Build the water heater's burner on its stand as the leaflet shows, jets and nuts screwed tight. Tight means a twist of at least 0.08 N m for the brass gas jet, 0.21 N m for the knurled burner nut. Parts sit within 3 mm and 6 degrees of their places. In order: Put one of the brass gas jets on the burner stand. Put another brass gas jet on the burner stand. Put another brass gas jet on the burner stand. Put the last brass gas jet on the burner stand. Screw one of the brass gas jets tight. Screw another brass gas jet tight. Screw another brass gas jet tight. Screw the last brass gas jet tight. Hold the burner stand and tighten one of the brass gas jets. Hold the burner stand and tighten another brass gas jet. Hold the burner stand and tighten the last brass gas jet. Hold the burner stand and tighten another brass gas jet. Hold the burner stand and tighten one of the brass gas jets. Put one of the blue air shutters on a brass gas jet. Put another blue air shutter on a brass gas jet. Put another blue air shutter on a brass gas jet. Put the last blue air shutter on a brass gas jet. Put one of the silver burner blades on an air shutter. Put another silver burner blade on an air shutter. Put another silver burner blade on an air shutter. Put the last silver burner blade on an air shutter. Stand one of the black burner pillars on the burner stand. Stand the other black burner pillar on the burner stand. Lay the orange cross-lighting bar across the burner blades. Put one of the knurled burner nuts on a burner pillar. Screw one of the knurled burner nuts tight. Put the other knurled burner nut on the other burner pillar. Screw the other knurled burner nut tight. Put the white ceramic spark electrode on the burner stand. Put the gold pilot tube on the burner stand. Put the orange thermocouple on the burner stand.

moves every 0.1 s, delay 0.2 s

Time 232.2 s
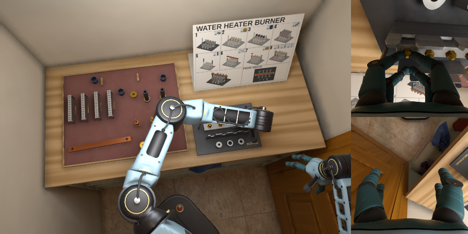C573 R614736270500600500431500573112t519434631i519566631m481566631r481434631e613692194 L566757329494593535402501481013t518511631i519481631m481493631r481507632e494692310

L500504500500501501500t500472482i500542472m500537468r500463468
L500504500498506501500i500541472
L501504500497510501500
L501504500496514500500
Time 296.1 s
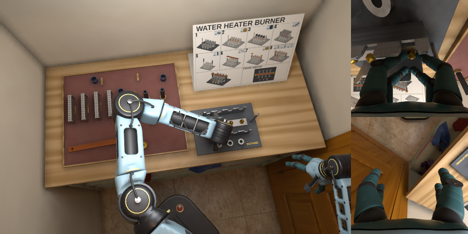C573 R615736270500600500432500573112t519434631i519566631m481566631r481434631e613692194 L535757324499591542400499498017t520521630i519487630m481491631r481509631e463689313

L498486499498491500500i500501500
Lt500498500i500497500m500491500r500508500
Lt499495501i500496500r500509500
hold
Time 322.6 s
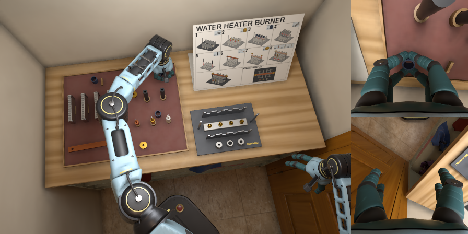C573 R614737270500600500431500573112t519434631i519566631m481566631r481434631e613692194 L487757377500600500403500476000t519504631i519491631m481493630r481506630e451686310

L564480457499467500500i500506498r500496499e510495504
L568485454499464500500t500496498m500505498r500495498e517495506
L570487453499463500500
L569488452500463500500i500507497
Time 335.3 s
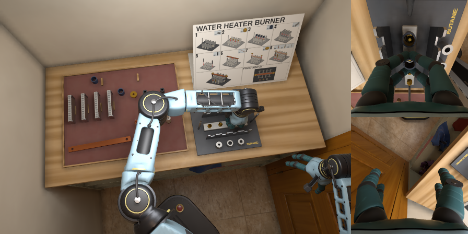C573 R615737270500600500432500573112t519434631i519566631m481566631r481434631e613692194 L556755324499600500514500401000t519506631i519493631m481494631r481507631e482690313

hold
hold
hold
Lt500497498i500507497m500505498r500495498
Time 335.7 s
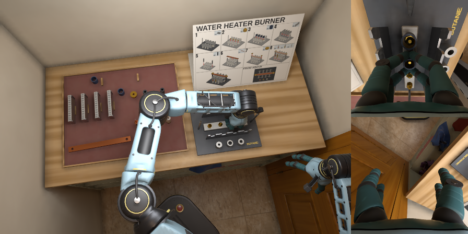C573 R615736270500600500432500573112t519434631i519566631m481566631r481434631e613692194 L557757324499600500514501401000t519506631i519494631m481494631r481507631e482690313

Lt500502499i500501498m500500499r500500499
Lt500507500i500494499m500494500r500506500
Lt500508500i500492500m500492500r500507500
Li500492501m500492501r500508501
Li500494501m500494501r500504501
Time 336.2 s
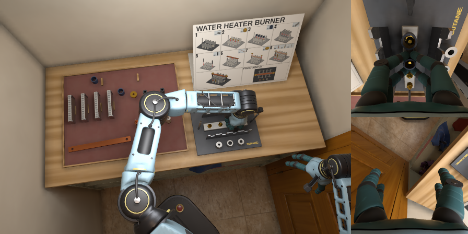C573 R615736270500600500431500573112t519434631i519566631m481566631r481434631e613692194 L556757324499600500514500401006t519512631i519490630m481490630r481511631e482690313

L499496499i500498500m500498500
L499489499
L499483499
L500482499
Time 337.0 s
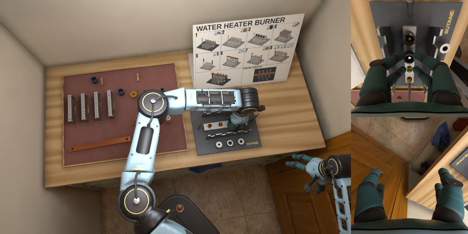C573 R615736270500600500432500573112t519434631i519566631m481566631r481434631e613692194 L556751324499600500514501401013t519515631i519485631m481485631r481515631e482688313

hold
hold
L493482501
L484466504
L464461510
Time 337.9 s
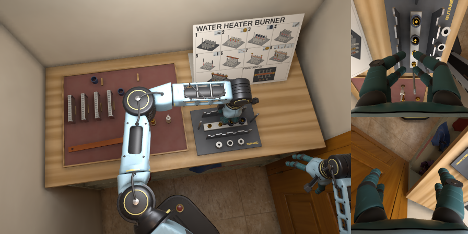C573 R615736270500600500431500573112t519434631i519566631m481566631r481434631e613692194 L542739329500600501514501401013t519515631i519485631m481485631r481515631e467684314

L418500525499498501500
L417500525
L417500525500498501500
L417500525
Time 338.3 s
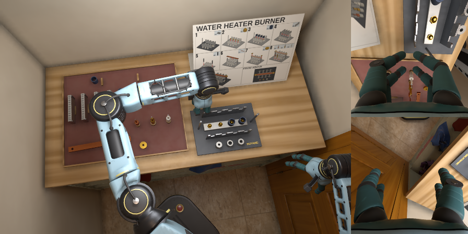C573 R615736270500600500431500573112t519434631i519566631m481566631r481434631e613692194 L516738337500600500516500401013t519515631i519485631m481485631r481515631e445682308

L417500525500498501500
L418500525
L417500525500498500500
L418500525e471496473
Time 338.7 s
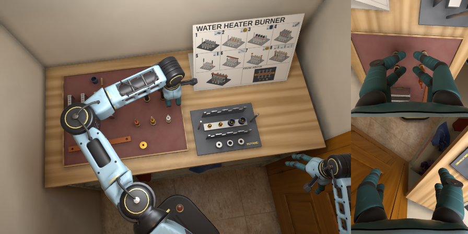C573 R614736270500600500431500573112t519434631i519566631m481566631r481434631e613692194 L492738344500600500518500402013t519515631i519485631m481485631r481515631e432680300

L418500525500498500500e477499477
L418501525
L420505524500498501500
L430519521
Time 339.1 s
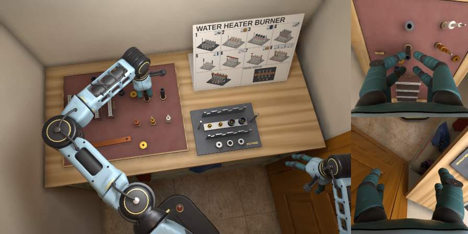C573 R614736270500600500431500573112t519434631i519566631m481566631r481434631e613692194 L462738353500600500520500402013t519515631i519485631m481485631r481515631e421678289

L444533516
L463542511501499501500
L479542506
L491530502
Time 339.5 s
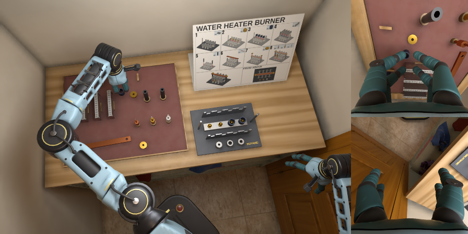C573 R614736270500600500432500573112t519434631i519566631m481566631r481434631e613692194 L442746359500600499521499402013t519515631i519485631m481485631r481515631e419678287

hold
L500506499
hold
hold
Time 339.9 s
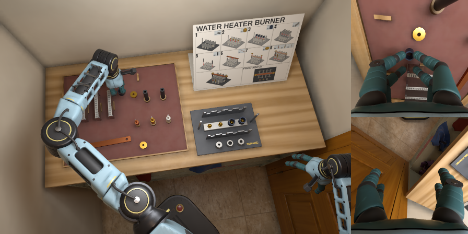C573 R614736270500600500431500573112t519434631i519566631m481566631r481434631e613692195 L440753360500600500522500402013t519515631i519485631m481485631r481515631e420678289

hold
hold
hold
L501500498
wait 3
L500510499
L499520499
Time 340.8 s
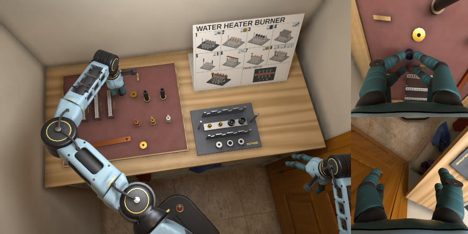C573 R614736270500600500431500573112t519434631i519566631m481566631r481434631e613692195 L440754360500600500522500402013t519515631i519485631m481485631r481515631e420678289

L499526499
L499524499
L500516499
hold
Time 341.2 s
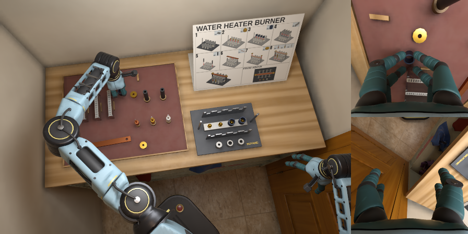C573 R614736270500600500432500573112t519434631i519566631m481566631r481434631e613692194 L440758360500600500522500402013t519515631i519485631m481485631r481515631e421679290

hold
Lt500496500i500504500m500504500r500494499
hold
Li500504500m500504500
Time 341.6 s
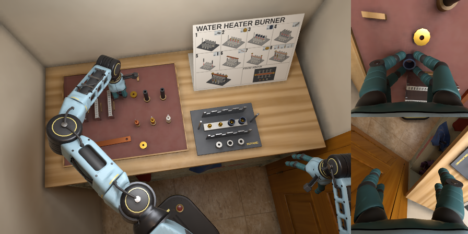C573 R614736270500600500432500573112t519434631i519566631m481566631r481434631e613692195 L440762360500600500522500402013t519515631i519485631m481485631r481515631e422679291

Lt500496500i500504500m500504500r500496500
Li500504500m500504500r500496500
Lt500496500i500504500m500504500r500496500
Lt500496500i500505500m500504500r500496500
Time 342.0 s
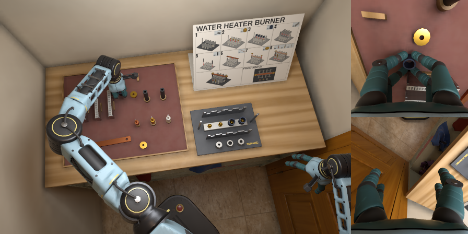C573 R614736270500600500432500573112t519434631i519566631m481566631r481434631e613692195 L440762360500600500522500402003t519509631i519490631m481490631r481509631e422679291

Lt499500500i500501500m500501500r500499500
Lt499498498i500506497m500505497r500494497
Lt500497498m500506497
Lt500496498i500506497m500507497r500493497
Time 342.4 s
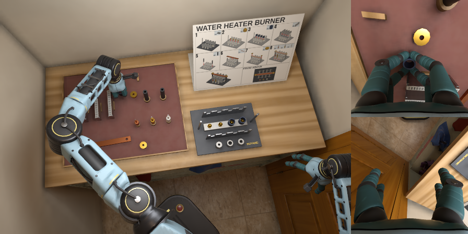C573 R614736270500600500431500573112t519434631i519566631m481566631r481434631e613692195 L440762360500600500522500402000t519508631i519492631m481492631r481507631e422679291

Lt500496499i500506498
hold
hold
hold
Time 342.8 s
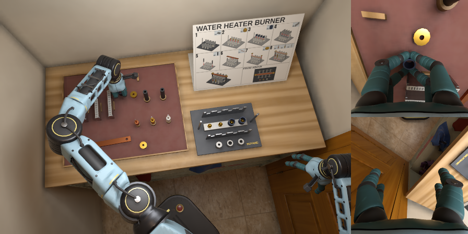C573 R614736270500600500431500573112t519434631i519566631m481566631r481434631e613692195 L440762360500600500522500402000t519507630i519493631m481493631r481506631e422679291

L500482498
L502463498
L508441496e488498487
L517431492e491498488
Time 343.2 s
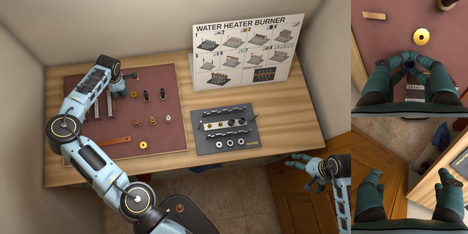C573 R614737270500600500432500573112t519434631i519566631m481566631r481434631e613692195 L440758360500600500522500402000t519507631i519494631m481493631r481506631e421679290

L535437485
L553452479499501500500
L569472473499502500500
L578486470
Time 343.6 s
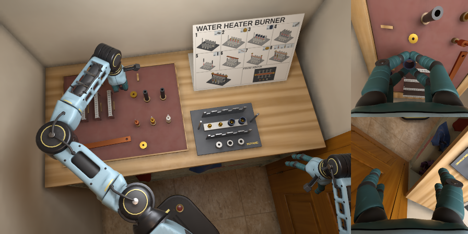C573 R614736270500600500432500573112t519434631i519566631m481566631r481434631e612692195 L447739357500600501522501402000t519507630i519494631m481493631r481506631e419678286

L582495468499502499500
L583498467
L583499466499502499500
L583499466
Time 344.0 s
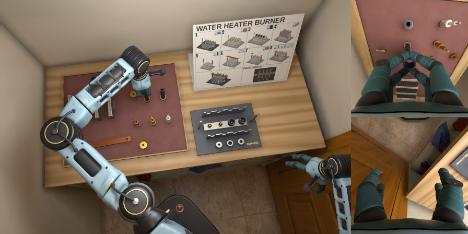C573 R614736270500600500432500573112t519434631i519566631m481566631r481434631e613692195 L475734348500600500519500402000t519507630i519494631m481493631r481506631e423678292

L584499466500502499500
L584499466500502499500
L583499466
L583499467500502499500e559505531
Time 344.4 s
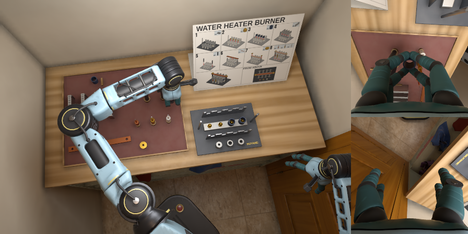C573 R614736270500600500432500573112t519434631i519566631m481566631r481434631e613692195 L502734338499600500517500402000t519507630i519494631m481493631r481506631e434680302

L583500467500502499500e565502527
L581503468500502499500
L572516471
L559531476500501499500
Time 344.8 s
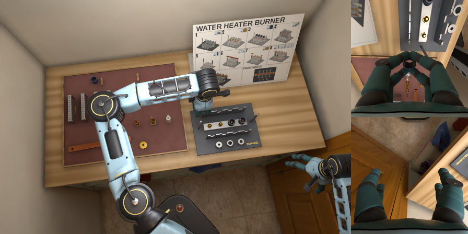C573 R615736270500600500432500573112t519434631i519566631m481566631r481434631e613692194 L529733328499600500515500401000t519507630i519494631m481493631r481506631e454681311

L539542483
L522543490
L509532495
hold
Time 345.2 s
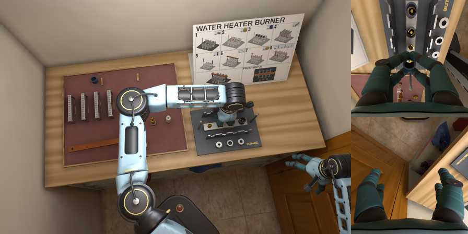C573 R615737270500600500432500573112t519434631i519566631m481566631r481434631e613692194 L545744322499600500515500401000t519507631i519494631m481493631r481506631e469686314

hold
hold
hold
hold
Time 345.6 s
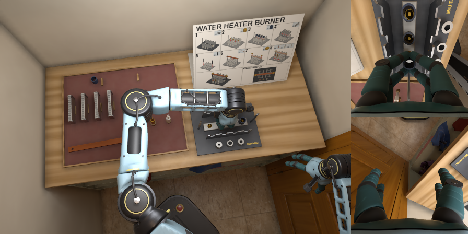C573 R615736270500600500432500573112t519434631i519566631m481566631r481434631e613692194 L546749322500600500514500401000t519507630i519494631m481493631r481506631e470687314

hold
hold
L499501500
hold
hold
L499501499
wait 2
L499509499
L499517499
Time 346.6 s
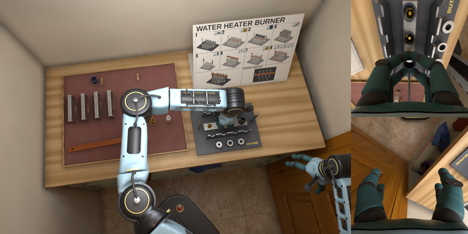C573 R615736270500600500431500573112t519434631i519566631m481566631r481434631e613692194 L545749322500600500514500401000t519507630i519494631m481493631r481506631e469687314

L499524499
L500523499
L499516499
hold
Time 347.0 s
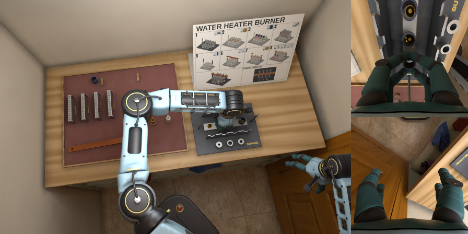C573 R615736270500600500432500573112t519434631i519566631m481566631r481434631e613692194 L545755322500600500514500401000t519507630i519494631m481493631r481506631e470689313

L499503499
hold
hold
hold
Lt500499499i500502498m500503498r500498498
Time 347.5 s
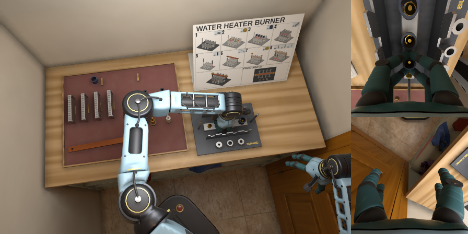C573 R615736270500600500432500573112t519434631i519566631m481566631r481434631e613692194 L545757322500600500514500401000t519507630i519494631m481493631r481506631e470690313

Lt500504500i500496500m500497500r500504500
Lt500507500i500492500m500493500r500508500
Lt500507501i500492501m500493501r500508501
Lr500507501
L500499499r500503500
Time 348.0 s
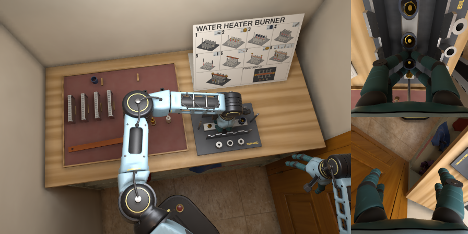C573 R615736270500600500431500573112t519434631i519566631m481566631r481434631e613692194 L545757322500600500514500401007t519512630i519489631m481489631r481511631e470690313

L500493499i500499500m500499500r500501500
L500486499
L499482499
L499483499
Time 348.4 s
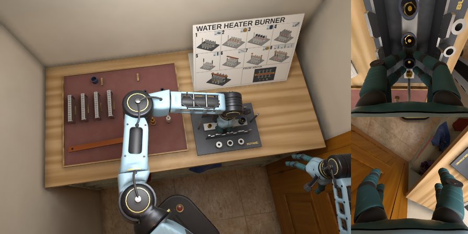C573 R615736270500600500431500573112t519434631i519566631m481566631r481434631e613692194 L545756322500600500514500401013t519515631i519485631m481485631r481515631e470690313

L499488499
hold
hold
hold
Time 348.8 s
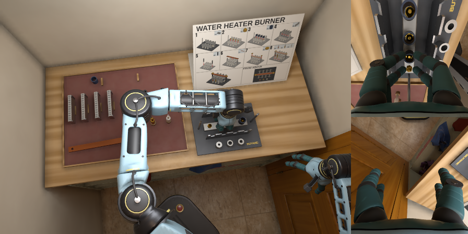C573 R615736270500600500431500573112t519434631i519566631m481566631r481434631e613692194 L545751322500600500514500401013t519515631i519485631m481485631r481515631e469688314

hold
L496479501500502500500e497489501
L489459504500504500500
L470449511500510501500
L449456519500516502500
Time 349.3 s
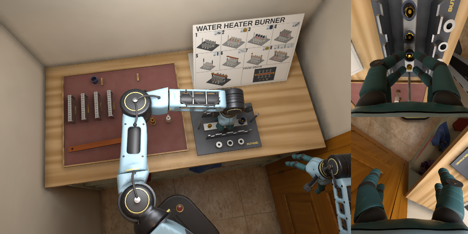C573 R615737270500600500431500573112t519434631i519566631m481566631r481434631e613692194 L544745323500600500513500401013t519515631i519485631m481485631r481515631e468686314

L431472527500522503500
L420488531500525503500
L415498533500527504500
L413503533501527504500
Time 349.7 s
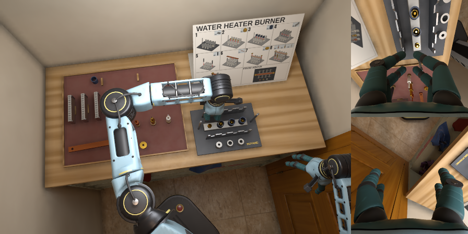C573 R614736270500600500431500573112t519434631i519566631m481566631r481434631e613692194 L526734330499600501492501400013t519515631i519485631m481485631r481515631e452682311

L413503533501527504500
L412504533501527504500
L412503533501528504500
L412504533502528504500
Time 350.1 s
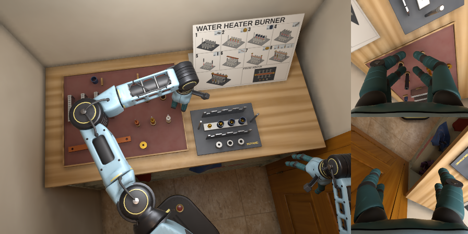C573 R614736270500600500431500573112t519434631i519566631m481566631r481434631e613692194 L498735341496600502463501407013t519515631i519485631m481485631r481515631e433680301

L412503533502528504500e467496470
L412503533503527503500e472497471
L412504533502527503500e478499475
L412504532503528503500e483499480
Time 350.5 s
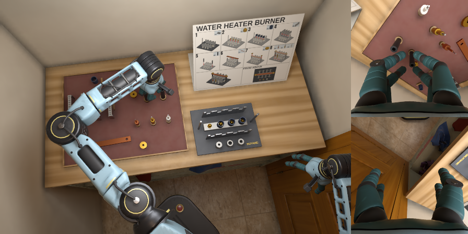C573 R614737270500600500431500573112t519434631i519566631m481566631r481434631e613692194 L470736351494600505436501423013t519515631i519485631m481485631r481515631e422678291

L412504532503528503500
L411503532503528503500
L411504532504527503500
L413506532504527502500
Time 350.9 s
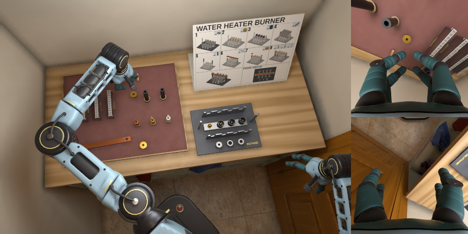C573 R614736270500600500431500573112t519434631i519566631m481566631r481434631e613692194 L442737362495599509416501446013t519515631i519485631m481485631r481515631e418678285

L422519528504524502500
L434534523503520502500
L455544515503514502500
L473544509
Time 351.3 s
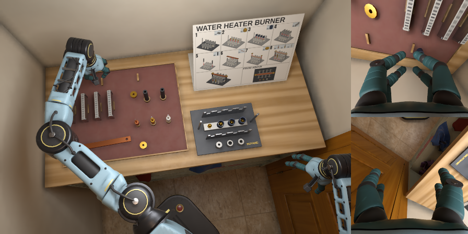C573 R614736270500600500431500573112t519434631i519566631m481566631r481434631e613692194 L416742371498599513404502472013t519515631i519485631m481485631r481515631e420679288

L487531503502504502500
L494517501
hold
hold
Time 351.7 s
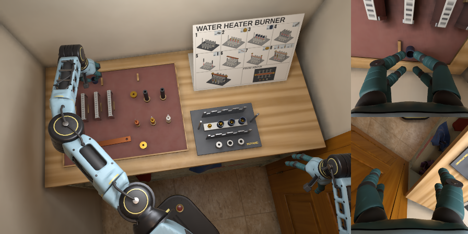C573 R614736270500600500432500573112t519434631i519566631m481566631r481434631e613692194 L410753374498599515402501479013t519515631i519485631m481485631r481515631e424681292

hold
hold
L500510498
L500519498501499500500
L501525499
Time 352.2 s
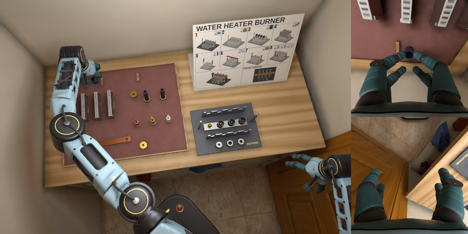C573 R614736270500600500431500573112t519434631i519566631m481566631r481434631e613692195 L409754374497599515402500479013t519515631i519485631m481485631r481515631e424681293

L500523499
L500516499
hold
hold
